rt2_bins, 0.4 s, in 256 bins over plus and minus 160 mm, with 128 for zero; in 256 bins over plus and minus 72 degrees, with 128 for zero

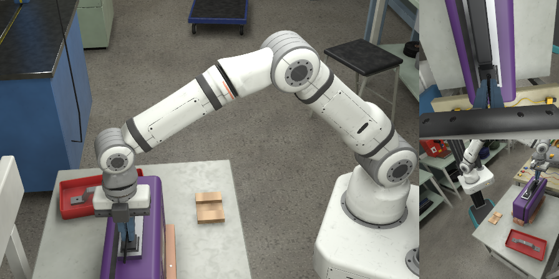R 535 401 989, -1 1 -100, -91 -42 0, 4. Base. Camera 61 1035 1793, 32 -74 -59, -92 -39 -2

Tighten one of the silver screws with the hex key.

0 130 129 128 128 128 103 255 128 128 128
